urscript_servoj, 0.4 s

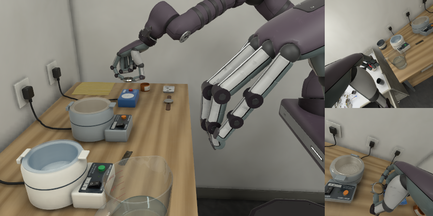R joints 3 43 27 86 -77 41 83, 771 -70 958, 7 23 -97, 96 -28 0, 19, tips 15 17 122, 15 66 123, 7 36 71, -9 34 62, -22 34 56. L joints -69 -30 -64 94 -47 62 0, 488 534 1118, 0 0 -100, -100 0 0, 114, tips 15 24 137, 21 -109 141, 4 -109 141, -13 -110 136, -28 -111 118. Torso joints 448. Camera 598 791 1259, 6 -91 -42, -100 -6 0
servoj([0.0466, 0.7498, 0.4740, 1.5078, -1.3499, 0.7175, 1.4500]) # right
rq_move(212) # right
set_thumb([0.015, 0.017, 0.122]) # right
set_index([0.015, 0.066, 0.123]) # right
set_middle([0.007, 0.036, 0.071]) # right
set_ring([-0.009, 0.034, 0.062]) # right
set_little([-0.022, 0.034, 0.056]) # right
servoj([-1.1989, -0.5236, -1.1243, 1.6452, -0.8271, 1.0862, 0.0004]) # left
rq_move(0) # left
set_thumb([0.015, 0.024, 0.137]) # left
set_index([0.021, -0.109, 0.141]) # left
set_middle([0.004, -0.109, 0.141]) # left
set_ring([-0.013, -0.110, 0.136]) # left
set_little([-0.028, -0.111, 0.118]) # left
set_torso([0.448])

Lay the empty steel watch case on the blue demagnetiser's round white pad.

servoj([0.2266, 0.7599, 0.5128, 1.4361, -1.2478, 0.6225, 1.1665]) # right
rq_move(219) # right
set_thumb([0.015, 0.018, 0.121]) # right
set_index([0.016, 0.062, 0.121]) # right
set_ring([-0.009, 0.034, 0.063]) # right
set_little([-0.022, 0.033, 0.057]) # right
servoj([-1.1994, -0.5233, -1.1245, 1.6439, -0.8271, 1.0871, 0.0000]) # left
